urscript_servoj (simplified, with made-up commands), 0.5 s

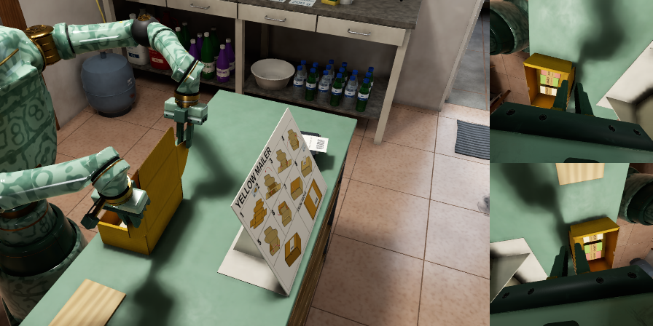R joints 98 20 -88 61 135 -105 -24, 591 -111 183, -5 23 -97, -99 -12 2, 14. L joints 102 39 -95 80 134 -96 -14, 558 196 187, 0 -25 -97, 99 11 -3, 14. Torso joints 345. Base. Camera 1102 -639 950, -30 70 -65, 92 40 1
right: servoj([1.7039, 0.3544, -1.5307, 1.0568, 2.3501, -1.8242, -0.4164])
right: rq_move(222)
left: servoj([1.7870, 0.6782, -1.6565, 1.3997, 2.3471, -1.6768, -0.2470])
left: rq_move(222)
set_torso([0.345])
set_base([0.000, 0.000, 0.0000])

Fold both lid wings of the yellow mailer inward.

right: servoj([1.7041, 0.3540, -1.5310, 1.0600, 2.3507, -1.8243, -0.4126])
right: rq_move(249)
left: servoj([1.7869, 0.6762, -1.6561, 1.3969, 2.3488, -1.6786, -0.2468])
left: rq_move(249)
set_base([0.000, 0.000, -0.0001])
